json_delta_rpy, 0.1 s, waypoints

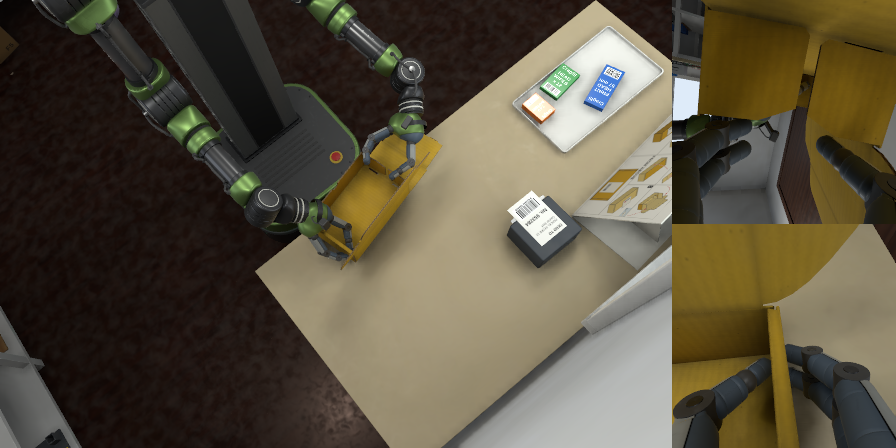R 627 -106 854, 77 7 -63, 18 -98 10, 7, tips 0 -18 145, 12 6 147, -12 5 146. L 532 94 910, 27 -95 -14, 95 29 -11, 57, tips 0 38 145, 12 -36 146, -12 -37 146. Base. Camera 1072 -209 2334, -33 8 -94, 61 78 -14

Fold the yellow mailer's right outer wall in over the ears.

{"right": {"position": {"x": -0.4, "y": -0.3, "z": -2.8}, "rotation": {"roll": 0.2, "pitch": -1.4, "yaw": 0.3}, "grip": 0.00, "thumb": {"thumb_x": 0.0, "thumb_y": 2.8, "thumb_z": -1.4}, "index": {"index_x": 0.0, "index_y": -2.1, "index_z": -0.9}, "middle": {"middle_x": 0.0, "middle_y": -2.8, "middle_z": -1.4}}, "left": {"position": {"x": -1.0, "y": 0.5, "z": -13.7}, "rotation": {"roll": 0.2, "pitch": 0.0, "yaw": -0.3}, "grip": 0.45, "thumb": {"thumb_x": 0.0, "thumb_y": -0.9, "thumb_z": 0.0}, "index": {"index_x": 0.0, "index_y": -0.4, "index_z": 0.0}, "middle": {"middle_x": 0.0, "middle_y": 1.0, "middle_z": 0.0}}, "base": {"forward": 0.2, "left": -0.1, "turn_left": 0.0}}
